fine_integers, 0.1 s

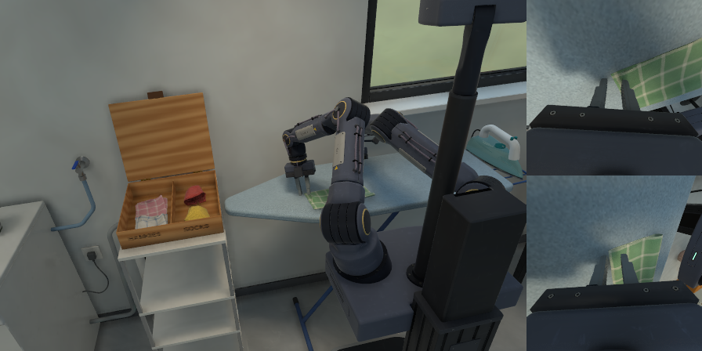R 526 -44 904, -47 8 -88, -88 -6 47, 22. L 497 189 898, -28 -9 -96, -37 -91 19, 23. Base. Camera -673 525 1745, 84 -13 -53, -19 -98 -7
52640,-4442,90360,20196,-19437,-5831,2175,49738,18856,89828,29078,-6096,-3923,2292,0,0,0

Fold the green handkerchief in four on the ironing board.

53449,-4405,90303,20422,-19633,-5501,2175,49675,19760,89848,29090,-6092,-3927,2292,5,-16,0
